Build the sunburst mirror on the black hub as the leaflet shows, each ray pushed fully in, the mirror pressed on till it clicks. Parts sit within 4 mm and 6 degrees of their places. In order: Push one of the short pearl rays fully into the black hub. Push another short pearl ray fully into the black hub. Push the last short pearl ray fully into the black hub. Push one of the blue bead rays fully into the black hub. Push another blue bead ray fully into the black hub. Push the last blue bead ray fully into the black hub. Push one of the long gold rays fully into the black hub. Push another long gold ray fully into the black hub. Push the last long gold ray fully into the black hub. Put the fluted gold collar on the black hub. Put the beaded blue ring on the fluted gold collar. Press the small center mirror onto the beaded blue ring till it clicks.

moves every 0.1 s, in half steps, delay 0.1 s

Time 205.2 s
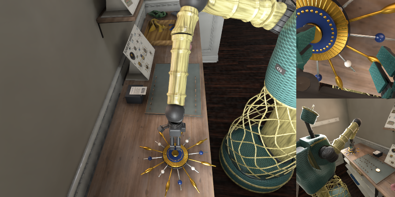C548 R510721379500600500509500600099e538576461

R518500637500496500500e507466598
R518502637502496498500e510470597
R517500635502494498500e514472595
R517500635502494500500e517474599
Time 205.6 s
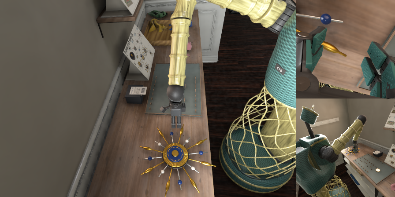C548 R514721409500600500506500600072e540569483

R517500635502496500500e519480600
R518500637502496500500e525480600
R518500637502496500500e529484601
R518500637502496500500e534486605
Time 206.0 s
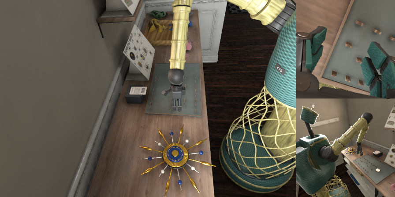C548 R518721439500600500502500600072e546564506

R517500635502496500500e540490604
R518500637502496498500e546494607
R518500637502494498500e550498608
R516498637502494500500e556500608
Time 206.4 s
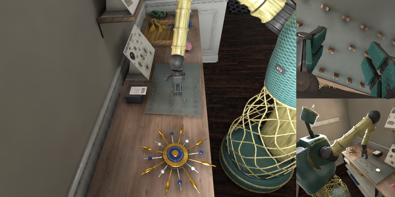C548 R522721469500600499499501600072e556563530

R518500639502496500500e564502609
R518500639502496500500e570506604
R518498637502496500500e575508599
R515498635504496499500e579510595
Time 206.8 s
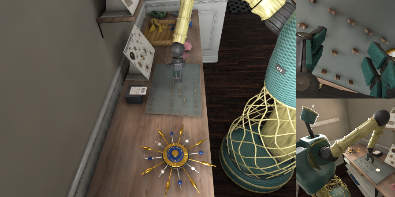C548 R526721499500600499495501600072e572564555

R514504621504496499500e568514578
R511514599e550516556
R507524568502498500500e524518533
R503534536e495520509
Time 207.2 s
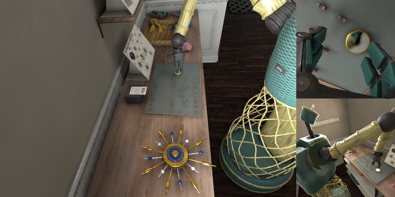C548 R530723523501600499492501600072e584569570

R500532514e481516494
R500520502e483510492
R500508500e491504495
Re496502497
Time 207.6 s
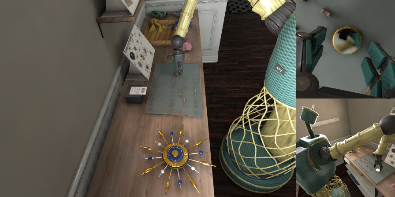C548 R530729526501600500492500600072e582572569

hold
hold
R500500498
hold
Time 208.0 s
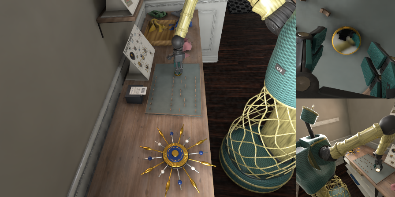C548 R530730526501600500492500600072e581572569

R500504500
R500512500
R500526500e483518496
R498536502e479524497
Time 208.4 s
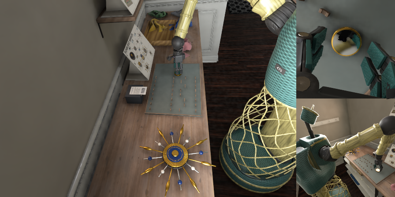C548 R530733526501600500492500600072e579574568

R498530502e481522496
R500516500e490512497
R502506498e496506499
Re500502500
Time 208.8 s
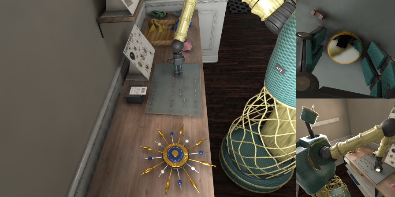C548 R529738527501600500492500600072e577577568

hold
hold
R500500500500500500474
hold
hold
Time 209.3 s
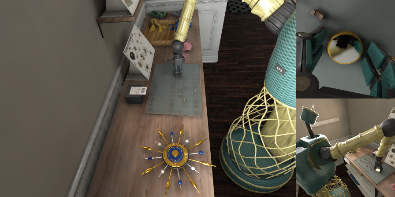C548 R529738527501600500492500600058e577577568

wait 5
R502498498
hold
hold
R502492498
R502480498
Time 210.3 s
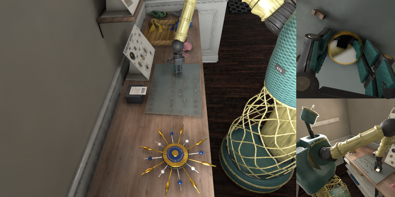C548 R530737527501600500492500600056e577577568

R500454498e527472509
R499430494e540460511
R500424482502500500500e534456502
R497434462
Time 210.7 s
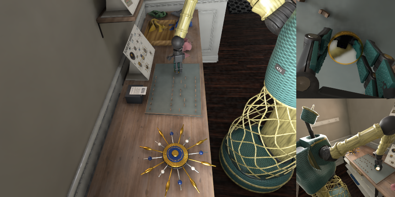C548 R529726526500600500492500600056e584569569

R489458431
R485482401e448482442
R485498381e432492428
R484500371e426492413
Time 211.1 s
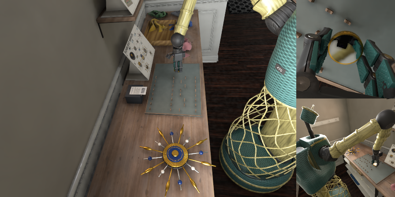C548 R527719509501600501492499600056e574563556

R483500369e428494406
R483500367e431496404
R483502365e435500401
R483502367e443504400
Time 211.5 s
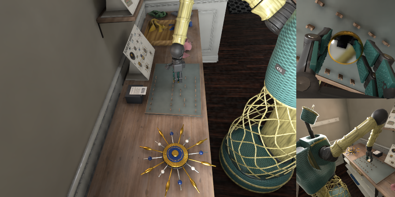C548 R524719480501600502492498600056e558562533

R483502369e449506400
R483502369e453508401
R481500367e457512401
R483500367e463514402
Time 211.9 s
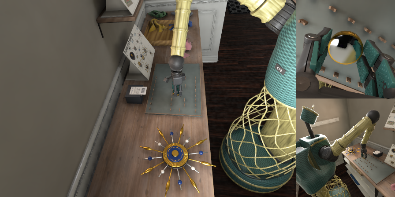C548 R520720451501600502492499600056e547564510

R483500367e469518403
R481502369e472520405
R481502369e476522404
R481500369e480524408
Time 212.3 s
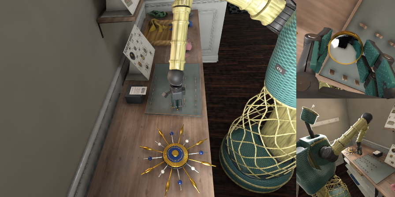C548 R516720422501600501492499600056e541568488

R483502371e483530411
R483502369e486532409
R482502371e490534408
R481500369e493536410
